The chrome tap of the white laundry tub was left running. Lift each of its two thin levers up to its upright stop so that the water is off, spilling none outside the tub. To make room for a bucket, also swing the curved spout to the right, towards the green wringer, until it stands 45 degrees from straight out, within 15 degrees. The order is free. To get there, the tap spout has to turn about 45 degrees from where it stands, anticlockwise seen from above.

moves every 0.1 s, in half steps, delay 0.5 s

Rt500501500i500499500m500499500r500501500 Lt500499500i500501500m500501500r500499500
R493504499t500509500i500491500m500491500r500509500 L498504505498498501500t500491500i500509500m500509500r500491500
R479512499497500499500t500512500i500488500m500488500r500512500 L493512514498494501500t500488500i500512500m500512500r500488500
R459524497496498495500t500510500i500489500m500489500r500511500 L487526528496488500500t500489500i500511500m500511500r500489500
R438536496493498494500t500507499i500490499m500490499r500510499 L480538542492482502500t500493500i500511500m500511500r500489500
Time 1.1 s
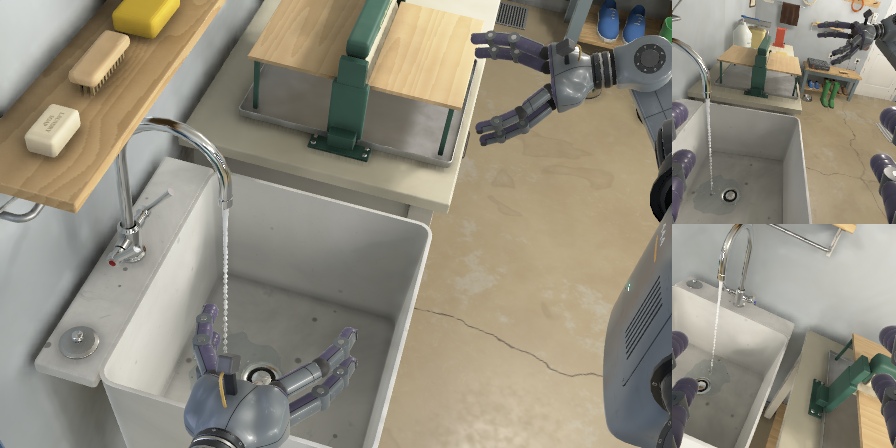C546 R587706532408537512498465594151t522413676i522587676m478587676r478413676e690740447 L506702393529523593595484475151t522588676i522412676m478412676r478588676e576734297

R425544496491498495500t500505500i500489500m500489500r500511500 L475548554488478503500t500495500i500511500m500511500r500489500
R415550494491498495500t500505500i500489500m500489500r500511500 L471554560488476503500t500495500i500511500m500511500r500489500
R410552492492496493500t500507500i500488500m500488500r500512500e471514547 L470556563488474503500t500494500i500511500m500511500r500489500
R408552493492496493500t500508500i500489500m500489500r500511500e466516549 L470558563487472502500t500493500i500511500m500511500r500489500
R409552494490498494500t500509500i500489500m500489500r500511500e461514549 L470558563488472503500t500492500i500511500m500511500r500489500
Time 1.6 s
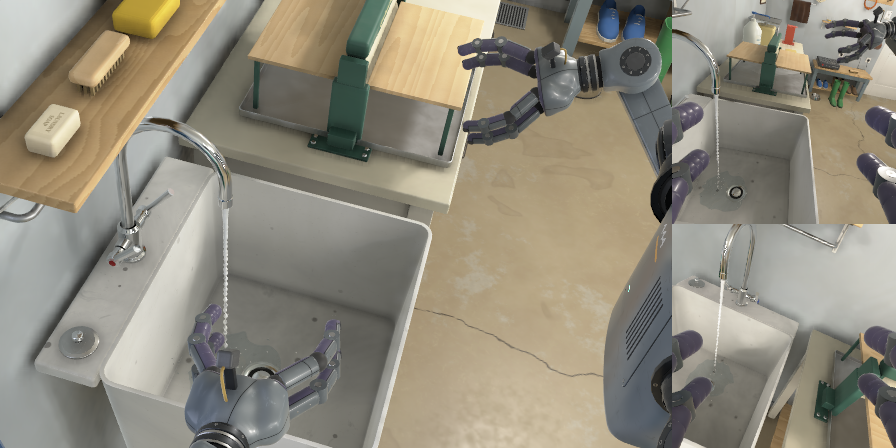C546 R580710531409540510497468595129t522425676i522574676m478574676r478426676e690741449 L503706398523525594597483481129t522574676i522426676m478426676r478574676e576735298

R408554493490498494500t500509500i500488500m500488500r500512500e458514546 L471558565488472503500t500491500i500512500m500512500r500488500
R408554493490498494500t500509500i500488500m500488500r500512500e453514546 L471558565488472503500t500491500i500512500m500512500r500488500
R408552493490498494500t500509500i500488500m500488500r500512500e448514544 L471556565486472504500t500491500i500512500m500512500r500488500
R409552494490496494500t500509500i500488500m500488500r500512500e442512541 L469558566486474504500t500491500i500512500m500512500r500488500
R409552494490496494500t500511500i500488500m500488500r500512500e438510538 L469558566487474502500t500490500i500512500m500512500r500488500
